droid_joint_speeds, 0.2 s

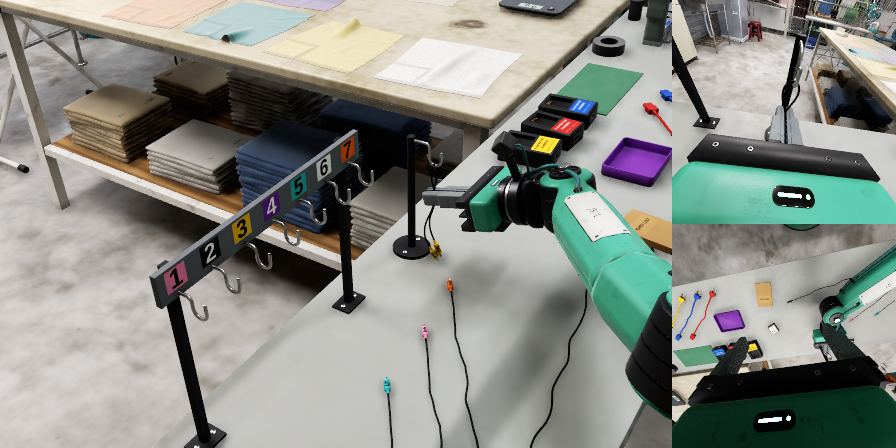R joints 126 31 -96 63 -67 115 -144, 642 -262 1177, 0 0 -100, 0 100 0, 110. L joints 95 -9 -110 49 29 -53 -86, 889 -118 911, 96 0 -28, 0 -100 0, 1. Torso joints 454. Camera 416 724 1529, 51 -65 -57, -81 -58 -6

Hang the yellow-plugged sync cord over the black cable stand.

[0.00, 0.00, 0.00, 0.00, 0.00, 0.00, 0.00, 0.00, 0.00, -0.01, 0.00, -0.01, 0.00, 0.00, -0.01, 1.00, 0.000]
